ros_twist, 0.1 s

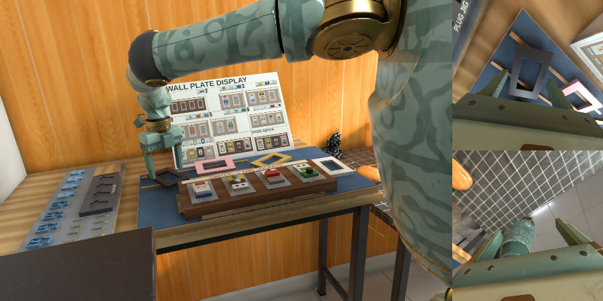R 465 -242 113, 0 0 -100, 0 -100 0, 110. L 365 650 59, 0 0 -100, 74 -67 0, 80. Base. Camera -437 348 408, 93 14 -34, 12 -99 -8

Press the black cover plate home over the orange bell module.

right_twist: {linear: {x: 0.000, y: 0.000, z: 0.000}, angular: {x: 0.00, y: 0.00, z: 0.00}}
right_gripper: {position: 0.110}
left_twist: {linear: {x: 0.001, y: -0.005, z: -0.041}, angular: {x: -0.04, y: -0.02, z: 0.00}}
left_gripper: {position: 0.080}
cmd_vel: {linear: {x: 0.000, y: 0.000}, angular: {z: 0.00}}
